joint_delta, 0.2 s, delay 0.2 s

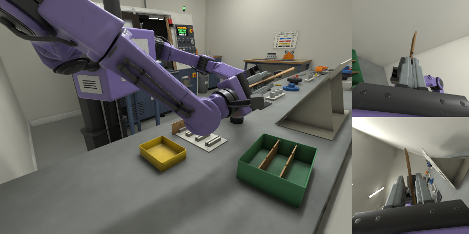R joints 116 40 33 105 117 -66 84, 595 -82 1100, 58 78 25, 49 -9 -87, 24. L joints 68 35 98 84 31 -38 127, 604 -36 1100, 26 -93 24, -49 9 87, 2. Torso joints 771. Base. Camera 574 -590 1196, -39 84 -38, 91 41 -3

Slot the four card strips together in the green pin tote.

R499500500499500500501476 L502500499500499501501498 B500500500
